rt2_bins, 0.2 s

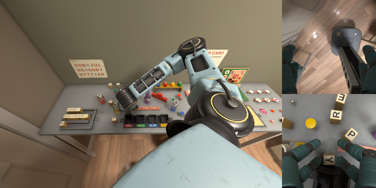R 412 -257 57, 36 -25 -90, -57 -83 0, 28, tips 19 -22 131, 19 22 131, -19 22 131, -19 -22 131. L 282 259 297, 0 0 -100, 0 -100 0, 112, tips 19 66 131, 19 -66 131, -19 -66 131, -19 66 131. Base. Head -46 50. Camera 107 -55 598, 45 -46 -77, -71 -70 0

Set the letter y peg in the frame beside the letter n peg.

0 128 128 125 128 128 128 192 128 128 128 128 128 128 128 128 128 128 128 128 128 128 128 128 128 128 0 128 128 128 128 128 128 128 128 128 128 128 128 128 128 128 128 128
